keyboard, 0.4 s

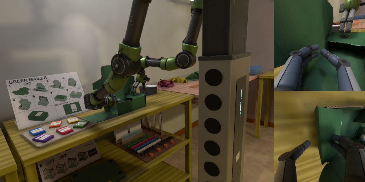R -9 297 1262, -25 94 -22, -68 -33 -65, 55, tips 0 -32 145, 12 40 147, -12 39 147. L -162 291 1161, 19 11 98, 95 23 -21, 3, tips 0 11 145, 12 -9 147, -12 -10 147. Base. Camera 373, -1 21 98, 100 7 0

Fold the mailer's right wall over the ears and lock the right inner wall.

R> x15 index 0 -5 0 middle 0 -6 -1
